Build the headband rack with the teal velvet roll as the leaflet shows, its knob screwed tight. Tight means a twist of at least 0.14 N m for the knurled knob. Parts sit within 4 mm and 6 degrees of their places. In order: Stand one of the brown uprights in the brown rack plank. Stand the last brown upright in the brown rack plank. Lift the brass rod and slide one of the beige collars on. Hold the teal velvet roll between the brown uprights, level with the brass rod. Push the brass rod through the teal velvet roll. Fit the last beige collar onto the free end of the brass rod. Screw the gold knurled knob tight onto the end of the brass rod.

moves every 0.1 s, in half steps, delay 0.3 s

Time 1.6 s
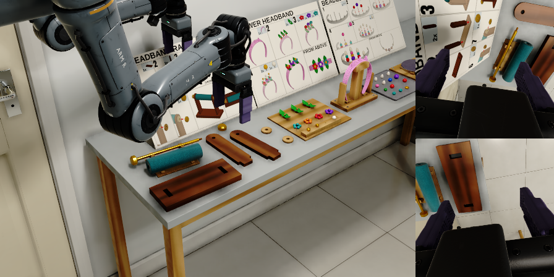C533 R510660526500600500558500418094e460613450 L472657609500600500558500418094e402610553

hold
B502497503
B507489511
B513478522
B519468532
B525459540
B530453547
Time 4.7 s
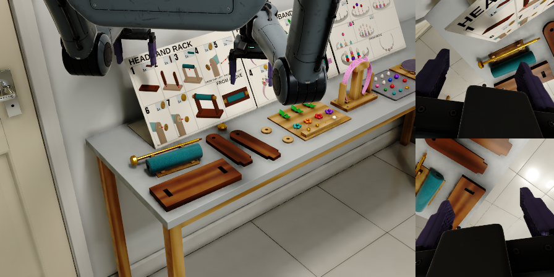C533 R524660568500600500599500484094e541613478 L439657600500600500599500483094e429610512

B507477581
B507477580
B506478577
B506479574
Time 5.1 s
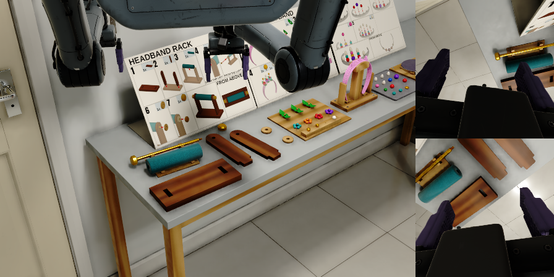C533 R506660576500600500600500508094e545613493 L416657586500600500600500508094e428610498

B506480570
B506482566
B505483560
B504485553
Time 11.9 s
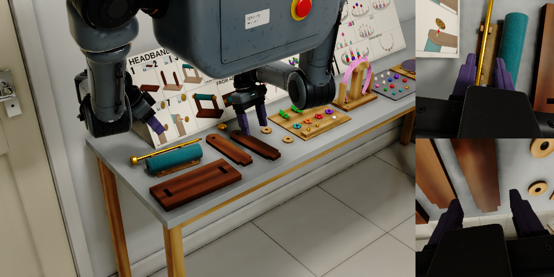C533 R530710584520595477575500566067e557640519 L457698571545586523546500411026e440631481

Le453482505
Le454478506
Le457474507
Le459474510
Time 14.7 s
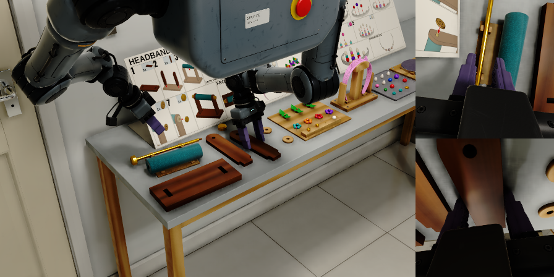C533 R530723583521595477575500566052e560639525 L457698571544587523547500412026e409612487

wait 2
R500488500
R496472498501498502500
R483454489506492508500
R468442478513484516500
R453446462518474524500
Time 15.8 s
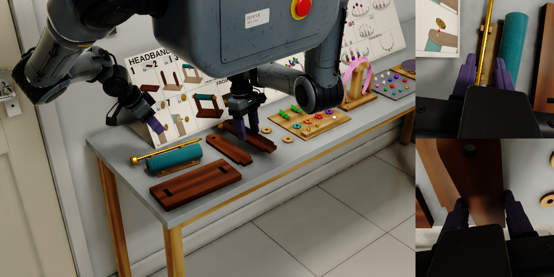C533 R524711579512599487567502575051e561639512 L457698571544587523547500411026e409612488

R428464445515462538500
R428468442514460539500
R430470441511460538500
R429472439506460539500e513494480
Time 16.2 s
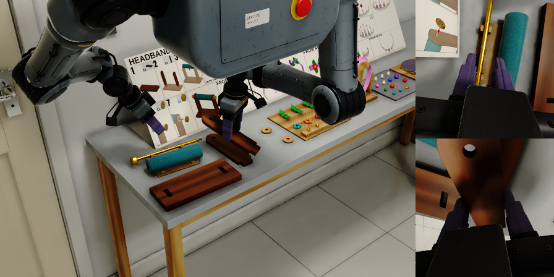C533 R509702567488599504544502590051e570637498 L457698571545586523547500411026e409612488

R428476438504460538500e502498489
R428480435499460539500
R429484432497460538500
R432486433493460536500
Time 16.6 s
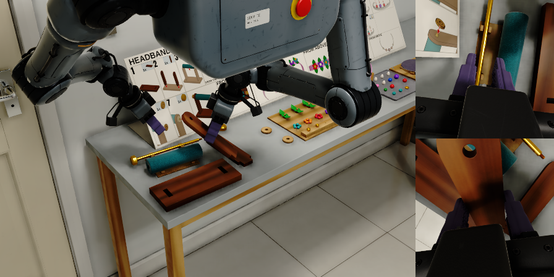C533 R493695554459591504514502599051e575635491 L457698571545587523547500411026e409612488

R432486433490460535500
R430488431485460536500
R433492431483460535500e479514566
R442500438484464530500e491512580
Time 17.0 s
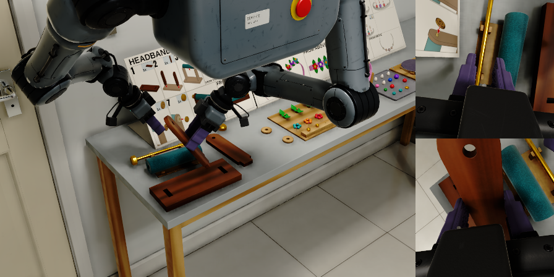C533 R478691540436576487484504599051e573636493 L457698571544587523547500412026e409612487

R458512451487472523500e484510570
R476522470491482515500
R490526488
R499518498
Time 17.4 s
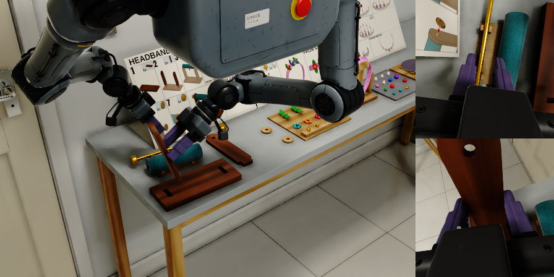C533 R464689525427555459455506589051e569638505 L457698571544587523547500412026e409612487

R501506502500500500500
hold
hold
R500504500
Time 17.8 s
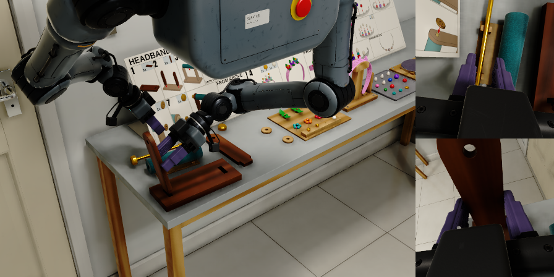C533 R460693520427548451447506585051e566639511 L457698571544587523547500412026e409612487

R501508502
R501510502
R501508502
R500506500
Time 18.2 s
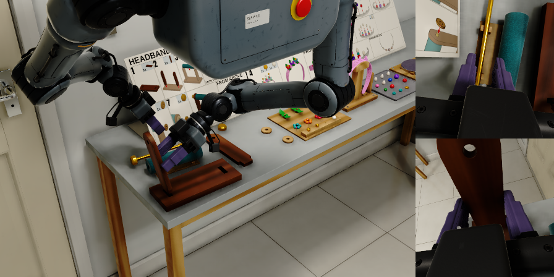C533 R460694521427548451447506585051e566639511 L457698571544587523547500412026e409612487

R498504501
R497502502
R494500502
R496500501
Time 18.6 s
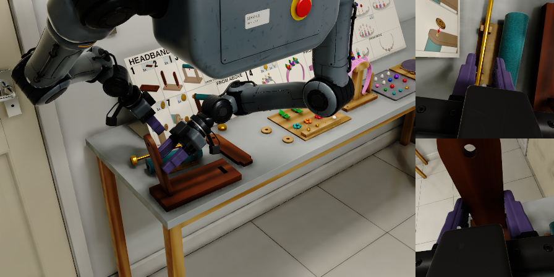C533 R461696521427548451447506585051e566639512 L457698571544587523547500412026e409612487

R501500502499500506500
R507500503498500511500
R509500503497500514500
R508500502499500513500
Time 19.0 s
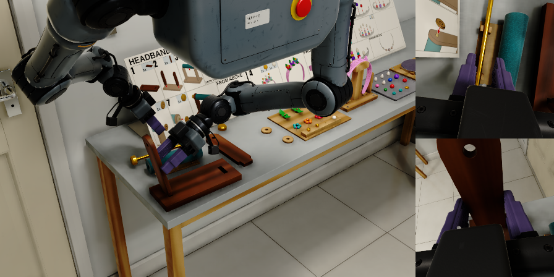C533 R460696521428549451447507585051e565639512 L457698571544587523547500412026e409612487

R507500503498500511500
R507502503498500511500
R508502502498500511500
R508502502498500511500
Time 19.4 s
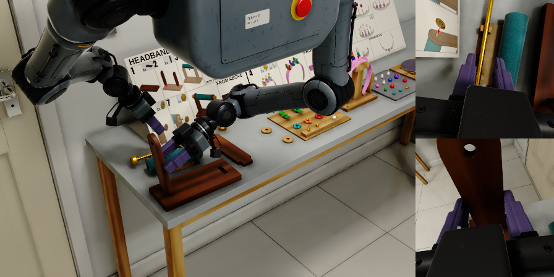C533 R462696522424541450447504585051e566639513 L457698571544587523547500412026e409612487

R507504503498500508500
R506508501499500506500
R506508501498500504500
R503508501
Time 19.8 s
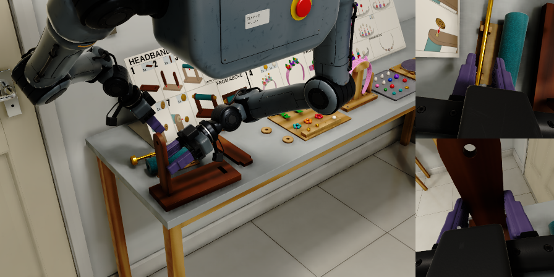C533 R464696522421534450447501585051e567639514 L457698571544587523547500412026e409612487

R502510499
R502512499
R502510499
R500510500
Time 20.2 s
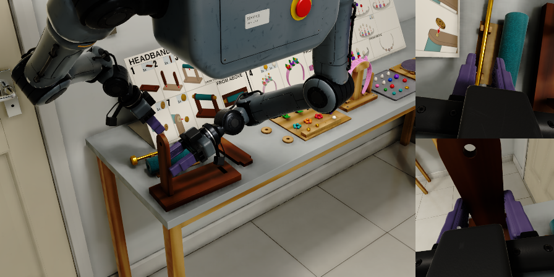C533 R465698522420531449447500585051e567639516 L457698571544587523547500412026e409612487

R500508500
hold
R500500500
hold
